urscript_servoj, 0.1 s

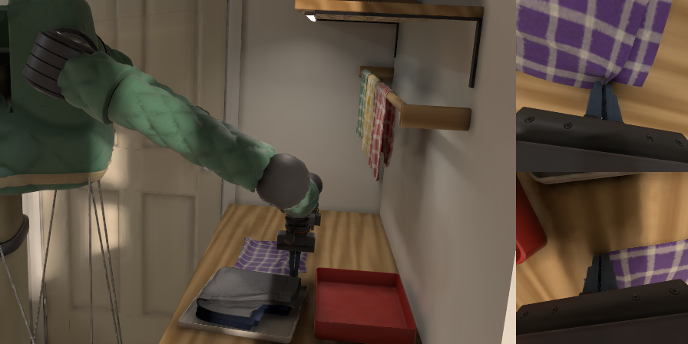R joints 67 23 -102 91 66 -70 0, 705 18 814, 0 0 -100, -96 27 0, 2. L joints 56 39 -82 85 64 -74 31, 798 233 814, 0 0 -100, 27 96 0, 4. Torso joints 873. Base. Camera 251 -1641 1529, 19 95 -23, 98 -18 5
servoj([1.1644, 0.4034, -1.7869, 1.5848, 1.1606, -1.2138, -0.0041]) # right
rq_move(251) # right
servoj([0.9753, 0.6873, -1.4250, 1.4792, 1.1217, -1.2876, 0.5474]) # left
rq_move(246) # left
set_torso([0.873])
set_base([0.000, 0.000, 0.0000])

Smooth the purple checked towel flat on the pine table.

servoj([1.1614, 0.4030, -1.7895, 1.5851, 1.1591, -1.2122, -0.0023]) # right
rq_move(255) # right
servoj([0.9726, 0.6837, -1.4265, 1.4757, 1.1220, -1.2868, 0.5469]) # left
rq_move(255) # left
